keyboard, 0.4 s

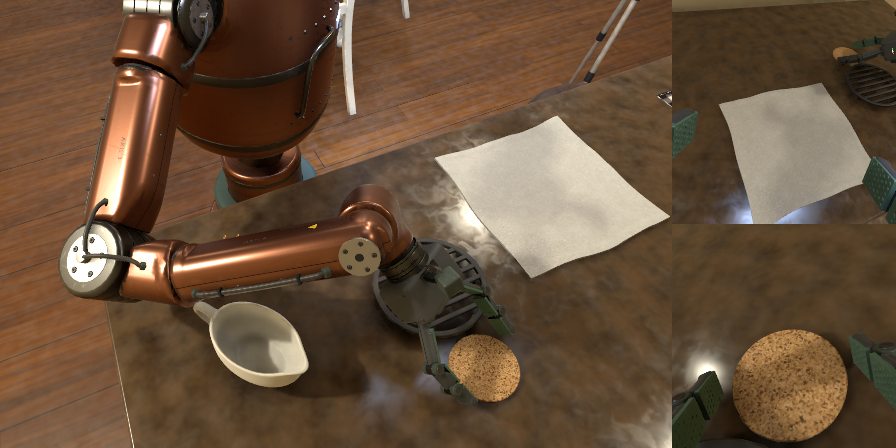R 200 657 275, 62 65 -44, -58 0 -81, 112. L 456 388 801, -7 60 -80, -99 6 13, 138. Camera 679, -1 78 62, 100 1 0

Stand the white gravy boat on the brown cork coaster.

R> a43 r59 w6 z21
